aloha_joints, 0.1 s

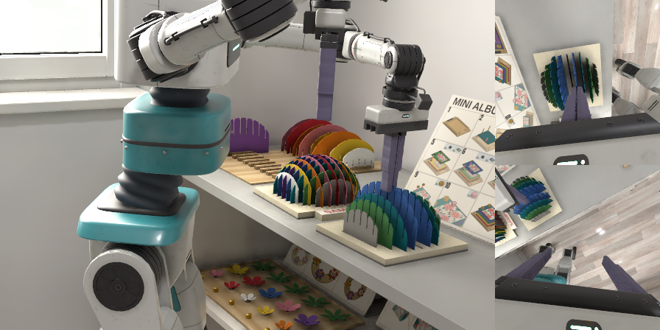R joints 117 52 -85 122 119 -103 74, 329 -200 325, 0 0 -100, 0 -100 0, 128. L joints 85 16 -88 86 86 -93 16, 470 45 126, -3 4 -100, -80 -60 -1, 1. Torso joints 387. Base. Camera 334 -1607 573, -9 96 -25, 99 11 4
[1.487, 0.279, -1.544, 1.492, 1.499, -1.620, 0.286, 0.01, 2.043, 0.912, -1.477, 2.130, 2.075, -1.798, 1.292, 1.00, 0.387, 0.000, 0.000, 0.000]

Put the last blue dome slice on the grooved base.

[1.481, 0.276, -1.547, 1.485, 1.492, -1.614, 0.283, 0.00, 2.043, 0.911, -1.477, 2.129, 2.074, -1.798, 1.291, 1.00, 0.387, 0.000, 0.000, 0.000]
